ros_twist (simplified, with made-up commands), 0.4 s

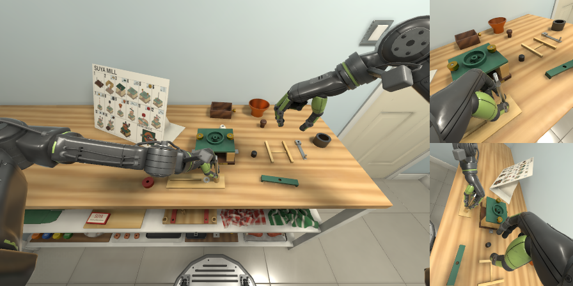R 427 -212 243, 0 1 -100, 43 90 1, 40, tips 15 19 124, 24 74 125, 7 75 125, -10 41 66, -21 39 59. L 389 -4 58, -12 -45 -89, -97 25 0, 0, tips 15 -37 124, 16 -57 125, 7 -44 68, -10 -40 59, -21 -40 54. Base. Head 0 46. Camera 104 -1 499, 70 0 -72, 0 -100 0

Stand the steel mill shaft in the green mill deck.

right_twist: {linear: {x: 0.000, y: 0.000, z: 0.000}, angular: {x: 0.00, y: 0.00, z: 0.00}}
right_gripper: {position: 0.040}
right_thumb: {thumb_x: 0.000, thumb_y: 0.000, thumb_z: 0.000}
right_index: {index_x: 0.000, index_y: 0.000, index_z: 0.000}
right_middle: {middle_x: 0.000, middle_y: 0.000, middle_z: 0.000}
right_ring: {ring_x: 0.000, ring_y: 0.000, ring_z: 0.000}
right_little: {little_x: 0.000, little_y: 0.000, little_z: 0.000}
left_twist: {linear: {x: 0.051, y: 0.001, z: 0.157}, angular: {x: 0.00, y: 0.00, z: 0.00}}
left_gripper: {position: 0.000}
left_thumb: {thumb_x: 0.002, thumb_y: -0.003, thumb_z: 0.002}
left_index: {index_x: 0.000, index_y: 0.000, index_z: 0.000}
left_middle: {middle_x: 0.000, middle_y: 0.000, middle_z: -0.007}
left_ring: {ring_x: 0.000, ring_y: -0.003, ring_z: -0.002}
left_little: {little_x: -0.003, little_y: -0.002, little_z: -0.007}
cmd_vel: {linear: {x: 0.000, y: 0.000}, angular: {z: 0.000}}
head: {pan: 0.00, tilt: 0.00}
